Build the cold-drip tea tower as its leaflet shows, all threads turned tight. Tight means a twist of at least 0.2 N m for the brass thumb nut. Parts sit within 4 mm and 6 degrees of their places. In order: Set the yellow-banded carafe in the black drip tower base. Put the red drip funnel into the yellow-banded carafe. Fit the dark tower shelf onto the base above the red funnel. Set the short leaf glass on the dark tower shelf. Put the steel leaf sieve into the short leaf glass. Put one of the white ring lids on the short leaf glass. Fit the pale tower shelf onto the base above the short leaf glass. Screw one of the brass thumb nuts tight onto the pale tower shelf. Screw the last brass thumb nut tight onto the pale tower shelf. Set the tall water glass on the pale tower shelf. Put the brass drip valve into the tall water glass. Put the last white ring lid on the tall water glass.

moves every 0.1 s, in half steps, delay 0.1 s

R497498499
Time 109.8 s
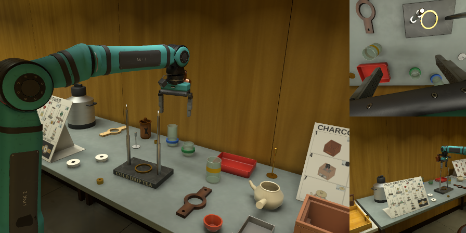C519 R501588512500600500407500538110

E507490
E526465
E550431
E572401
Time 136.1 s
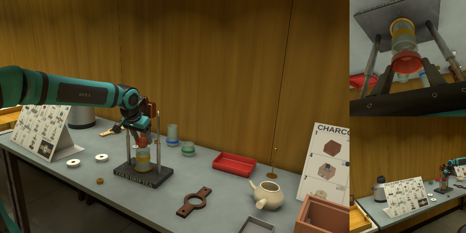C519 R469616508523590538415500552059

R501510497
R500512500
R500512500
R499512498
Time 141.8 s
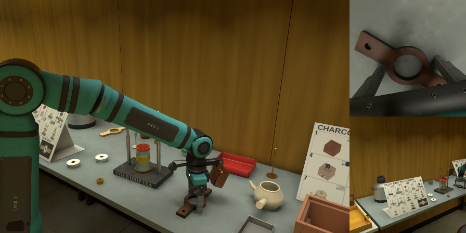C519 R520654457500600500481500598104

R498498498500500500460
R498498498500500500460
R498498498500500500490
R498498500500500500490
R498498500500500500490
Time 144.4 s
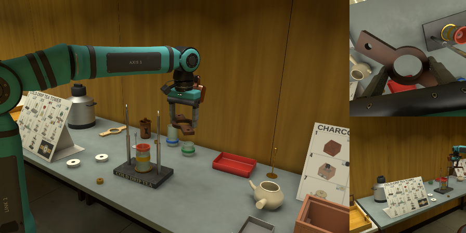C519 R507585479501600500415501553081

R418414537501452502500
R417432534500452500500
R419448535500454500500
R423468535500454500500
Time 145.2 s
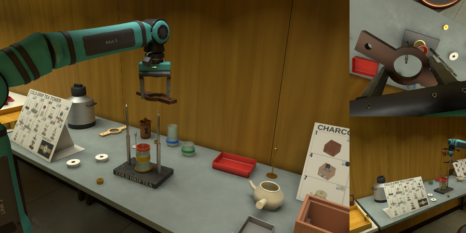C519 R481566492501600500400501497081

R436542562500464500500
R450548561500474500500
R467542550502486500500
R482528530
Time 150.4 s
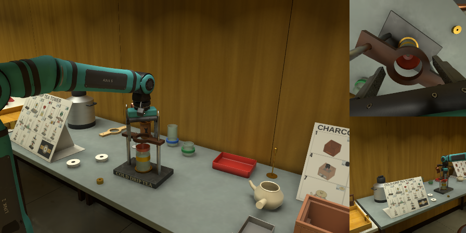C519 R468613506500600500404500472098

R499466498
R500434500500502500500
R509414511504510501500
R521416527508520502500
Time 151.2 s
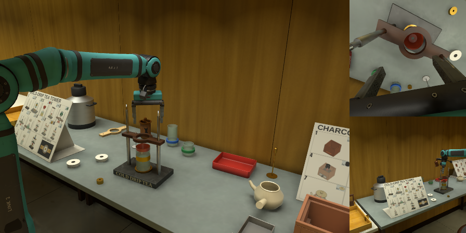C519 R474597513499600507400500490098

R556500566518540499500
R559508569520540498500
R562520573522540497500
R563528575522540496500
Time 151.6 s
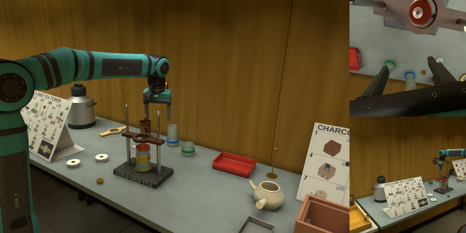C519 R484597525503598518401500514080

R562538572521540494500
R559542566519540493500
R553542557518540490500
R546542549515542490500
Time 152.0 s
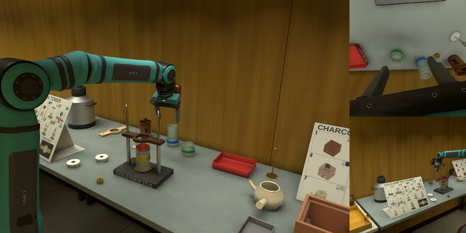C519 R495604538511596528407499538080

R538540540516542491500
R533540532513542491500
R528540527513542490500
R528542522510542490500
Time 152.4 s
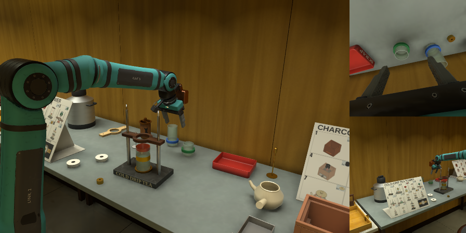C519 R502611545523592531420500560080

R529546520510542490500
R532552523508542490500
R536566526507540490500
R539576528505534491500
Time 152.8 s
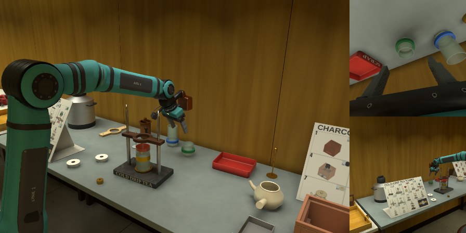C519 R508620549535589528438500578080

R538572523505522494500
R529558517502512497500
R518532509
hold
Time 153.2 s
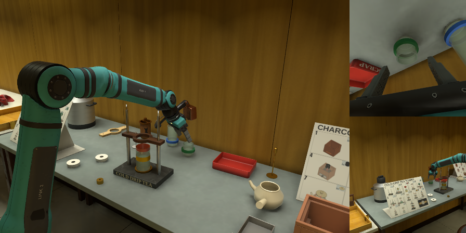C519 R514632553542587525448500586080

hold
hold
R508516502
R518536509501500498500
R525550513
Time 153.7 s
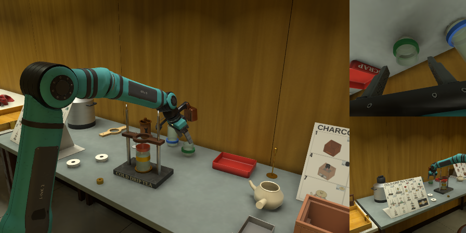C519 R515634553542587525449500586080

R523548512
R517536510
R510524506
R505512503
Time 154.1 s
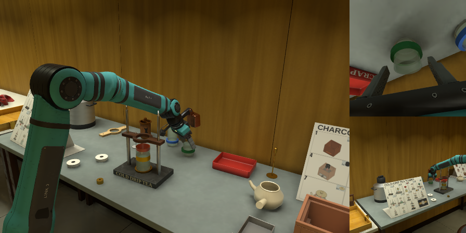C519 R519642556542587525449500586080

hold
hold
R498498499500500500460
R498498499500500500460
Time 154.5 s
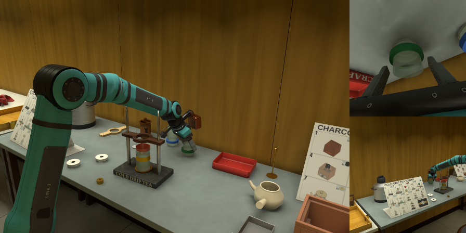C519 R520644556542587525449500586080

R498496499500500500460
R498496499500500500490
R498496499500500500490
R498496499500500500490
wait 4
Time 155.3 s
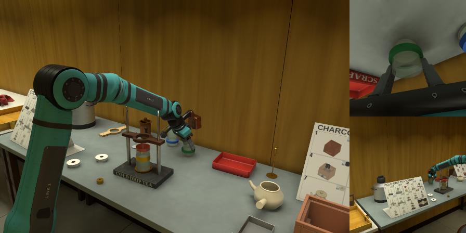C519 R520644556542587525449500586053

hold
hold
R496496500
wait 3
R491466495
R483432490
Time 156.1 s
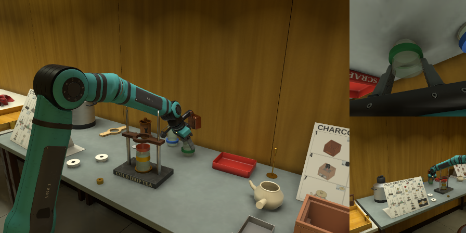C519 R520644556542587525449500586053

R470400480501496498500
R460390469500492500500
R449392457500484500500
R438398448500476500500
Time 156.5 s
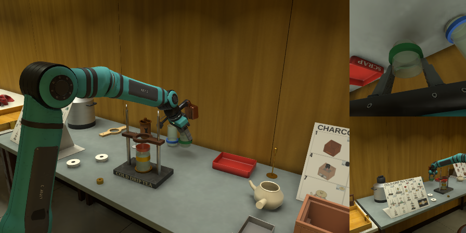C519 R516631553542587526447500585053

R431404441500472500500
R428408436500470500500
R425412434500470500500
R424414435500472500500
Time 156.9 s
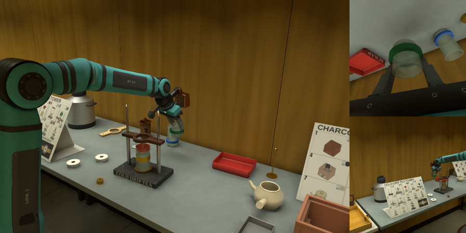C519 R504612542537587533433500574053

R421416432499476501500
R422422428499480501500
R419430423499484501500
R418436417500488500500
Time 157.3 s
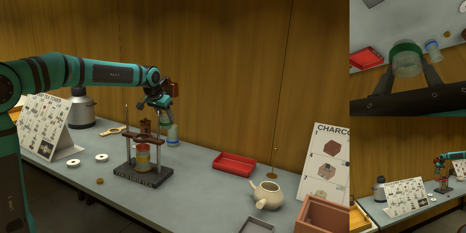C519 R492600532532587537424500565053

R416446413501492502500
R418458412500494500500
R423486416
R432514426498496501500
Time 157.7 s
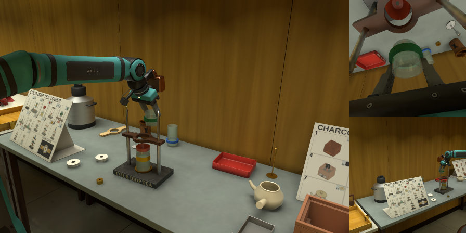C519 R476590516530587540420500560053

R454538449
R474544472
R489534488
hold
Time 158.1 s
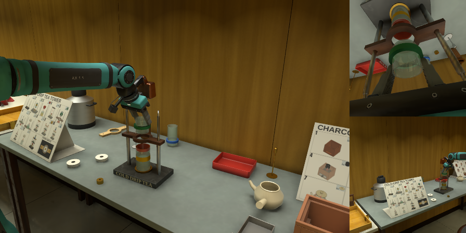C519 R469596508529587539419500559053

hold
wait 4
R502498499
hold
R500498497
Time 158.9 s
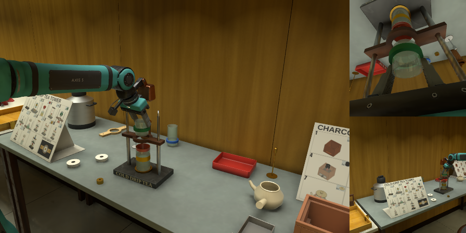C519 R469597508529587539419500559053

hold
hold
R499500498
R502504499
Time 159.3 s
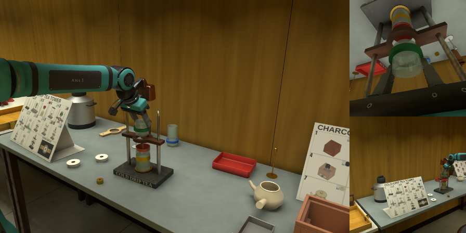C519 R469597507529587539419500559053

R502508499
R502510499
R502512499
R500512497
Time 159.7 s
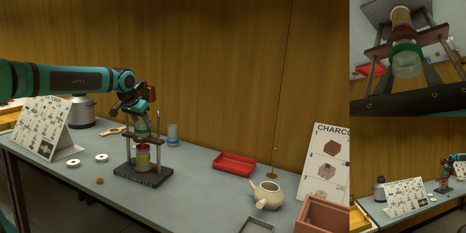C519 R469599508529587539419500559053

R499512498
R499510498
R499510498
R499512498
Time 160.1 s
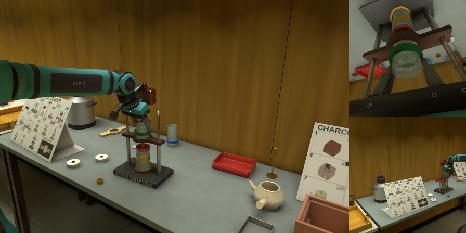C519 R469602508529587539419500559053

R499512498
R499510498
R499510498
R499510498
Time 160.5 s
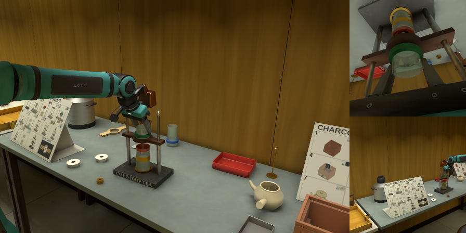C519 R469604508529587539419500559053

R499510498
hold
hold
R499498498
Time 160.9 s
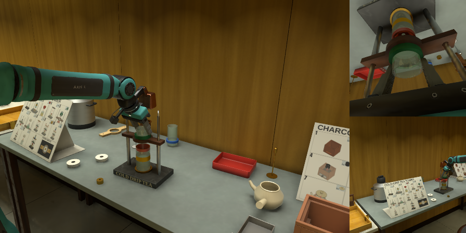C519 R469605508529587540419500559053

hold
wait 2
R499498498500500500517
hold
hold
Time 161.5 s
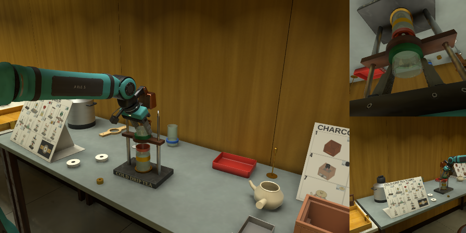C519 R469605508529587539419500559061

hold
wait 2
R499466498
R497434500
R494404509
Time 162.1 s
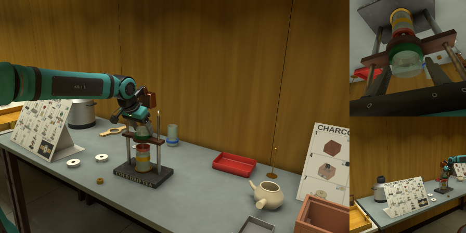C519 R469605508529587539419500559070

R491396529
R484414563
R478442595500498500470
R472474617500494500500
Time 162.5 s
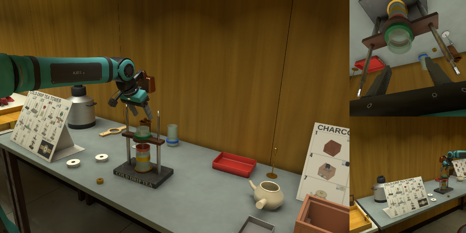C519 R468590511529587539419500559070

R465496625500490500500
R460516622501484502500
R457532620501478502500
R457550612501476502500
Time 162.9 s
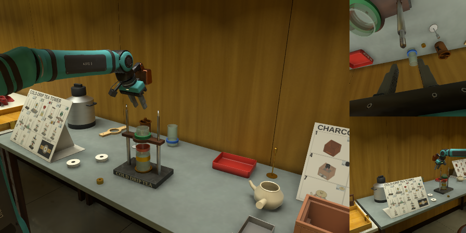C519 R463586533527588540416501555040

R457564606500478500500
R456576598502482499500
R458584592503488501500
R461592584
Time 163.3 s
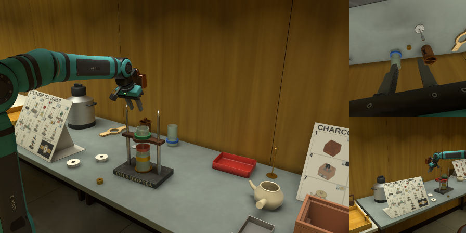C519 R456596552522588543410501544040

R467598575501496502500
R476604562
R483602549
R491586533
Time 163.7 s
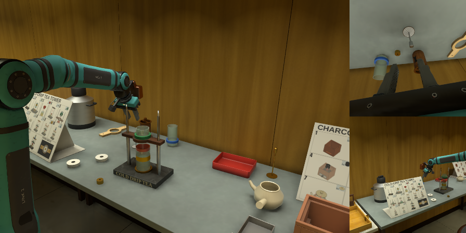C519 R450613566520588544409500541040

R496566520
R500538509
R501518502
hold
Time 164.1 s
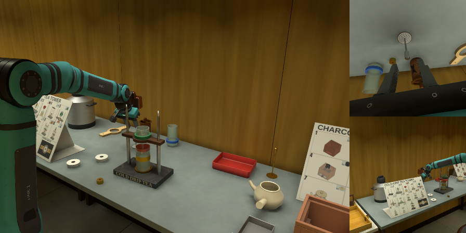C519 R449626571519588544409500541040

hold
hold
R506516508
R511534519
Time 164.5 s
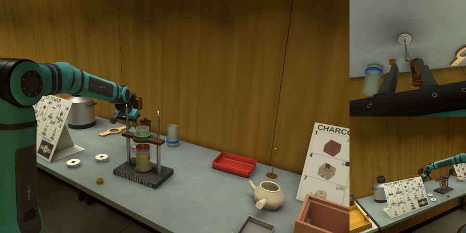C519 R449627571519588544409500541040

R513548525
R512548523
R510536517
R506524513
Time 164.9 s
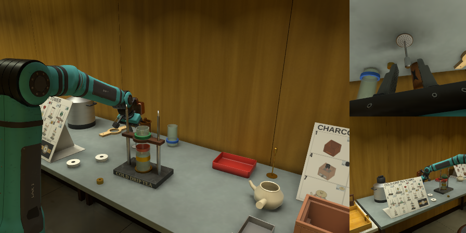C519 R451635575519588544409500541040

R502512505
hold
hold
R499498498500500500460
hold
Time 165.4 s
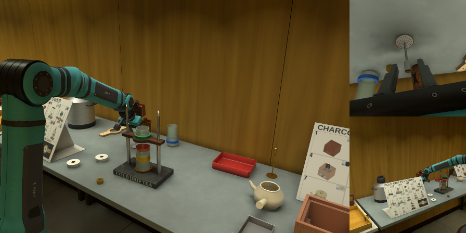C519 R451638576519588544409500541040

hold
hold
hold
hold
hold
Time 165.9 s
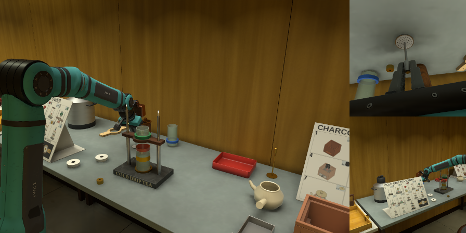C519 R451638576519588544409500541012

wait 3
R497464493
R494430483
R497396464500504500500
R505388447500506500500
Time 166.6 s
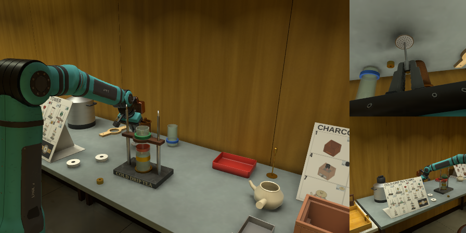C519 R451631575519588544409500541012

R517388431500508500500
R525394420500510500500
R530400410500512500500
R533404405500512500500
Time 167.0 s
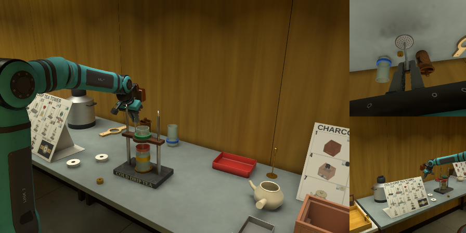C519 R454613563521588543411500545012

R534406405499510498500
R534406404499508498500
R535408402499508498500
R534410399500506500500
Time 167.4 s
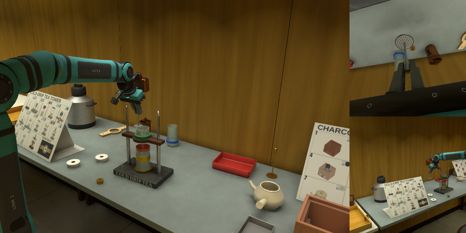C519 R460597547524588542414500550012

R532414397500506500500
R529418394500506500500
R524424389500508500500
R520432386499510498500
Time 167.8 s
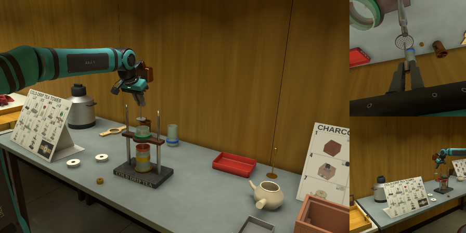C519 R465582529525588541416499553012

R517460387499510498500
R515492396497510499500
R512524426
R507540458
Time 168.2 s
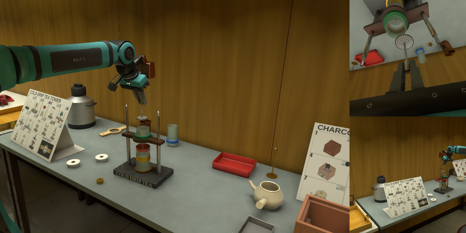C519 R469576511528588539419500558012

R503534483500502500500
R500518493
hold
hold
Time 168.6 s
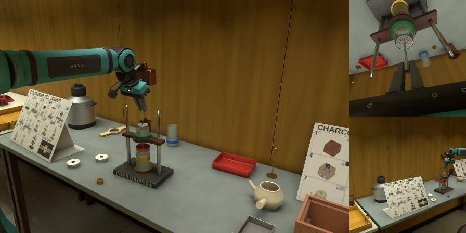C519 R469582507528588539419500559012

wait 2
R499502498
R499506498
R499510498
R499510498
